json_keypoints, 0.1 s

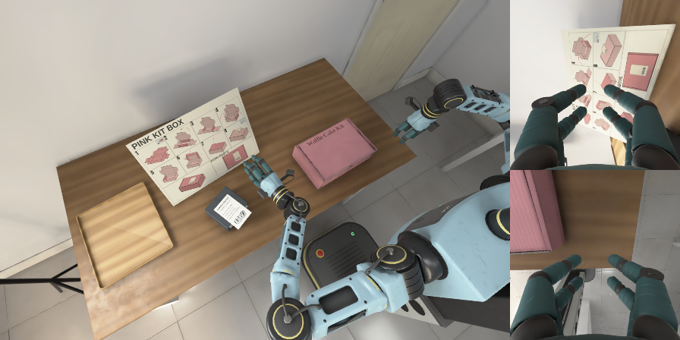R 383 -218 147, 0 0 -100, 0 -100 0, 36, tips 19 -26 131, 19 26 131, -19 26 131, -19 -26 131. L 531 376 177, 97 20 -11, -11 -2 -99, 23, tips 19 20 131, 19 -20 131, -19 -20 131, -19 20 131. Base. Camera 221 537 898, 36 -21 -91, -47 -88 1
{"right": {"points": [382.7, -217.7, 267.0, 383.0, -189.8, 147.0, 383.1, -245.6, 147.0], "thumb": [18.6, -26.1, 131.1], "index": [18.6, 25.9, 131.1], "middle": [-18.6, 26.0, 131.1], "ring": [-18.6, -26.1, 131.5]}, "left": {"points": [414.5, 351.7, 189.5, 529.0, 375.6, 155.0, 533.5, 376.5, 198.2], "thumb": [18.8, 19.9, 130.7], "index": [18.6, -19.7, 131.2], "middle": [-18.6, -19.7, 131.2], "ring": [-18.6, 19.8, 131.1]}, "base": [0.0, 0.0, 0.000]}

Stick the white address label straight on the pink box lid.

{"right": {"points": [384.3, -217.7, 266.4, 384.3, -189.8, 146.4, 384.3, -245.6, 146.4], "thumb": [18.6, -26.4, 131.4], "index": [18.6, 25.7, 131.2], "middle": [-18.6, 26.3, 131.2], "ring": [-18.6, -26.5, 131.5]}, "left": {"points": [415.8, 351.9, 188.7, 530.3, 375.9, 154.1, 534.9, 376.9, 197.5], "thumb": [18.8, 20.1, 130.8], "index": [18.6, -20.0, 131.3], "middle": [-18.6, -20.2, 131.3], "ring": [-18.6, 20.3, 131.2]}, "base": [-16.3, -4.3, 0.047]}
